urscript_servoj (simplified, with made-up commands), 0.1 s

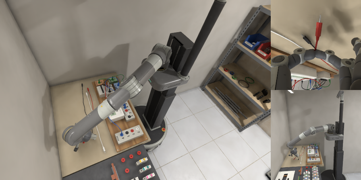R joints -37 85 -36 47 -129 -91 -96, 660 184 918, -24 -36 -90, 75 -66 6, 0, tips 0 -12 158, 30 96 176, 0 6 161, -30 104 173. Torso joints 961. Base. Camera 637 671 1952, -34 -55 -76, -90 41 11
servoj([-0.6467, 1.4795, -0.6254, 0.8197, -2.2577, -1.5936, -1.6729])
rq_move(255)
set_thumb([0.000, -0.012, 0.158])
set_index([0.030, 0.096, 0.176])
set_middle([0.000, 0.006, 0.161])
set_ring([-0.030, 0.104, 0.173])
set_torso([0.961])
set_base([0.000, 0.000, 0.0000])

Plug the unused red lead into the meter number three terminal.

servoj([-0.6461, 1.5093, -0.6538, 0.7432, -2.3042, -1.5743, -1.7612])
rq_move(254)
set_thumb([0.000, -0.001, 0.151])
set_index([0.030, 0.095, 0.176])
set_middle([0.000, -0.013, 0.148])
set_ring([-0.030, 0.108, 0.170])
set_base([0.000, 0.000, 0.0005])
